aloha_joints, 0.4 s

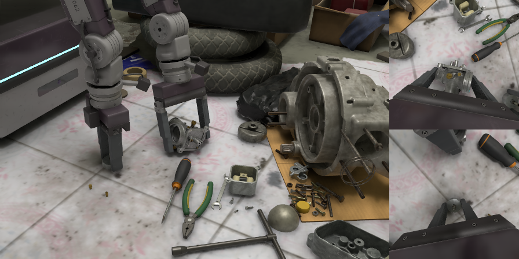R joints -12 84 76 0 19 -51, 456 -104 15, 0 0 -100, 89 -45 0, 40. L joints -15 92 56 11 15 159, 564 42 21, 27 -12 -95, -43 -90 0, 94. Torso joints 41. Camera 986 -717 598, -40 75 -53, 87 49 3
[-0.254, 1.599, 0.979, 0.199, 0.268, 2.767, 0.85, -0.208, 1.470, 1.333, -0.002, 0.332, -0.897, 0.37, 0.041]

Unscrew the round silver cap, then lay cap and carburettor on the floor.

[-0.251, 1.605, 0.970, 0.201, 0.274, 2.763, 1.00, -0.207, 1.471, 1.330, -0.001, 0.335, -0.898, 0.53, 0.041]
